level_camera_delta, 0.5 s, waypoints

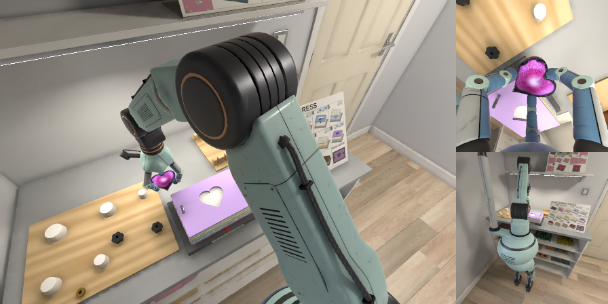R -207 563 415, -1 100 2, 53 -1 85, 52, tips 0 -35 146, 29 17 146, -29 16 147. Base. Head -27 46. Camera 1561, 0 72 69, 100 0 0

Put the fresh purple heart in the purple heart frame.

R634492471499497499485t500505499i490494497m509496498 E500501
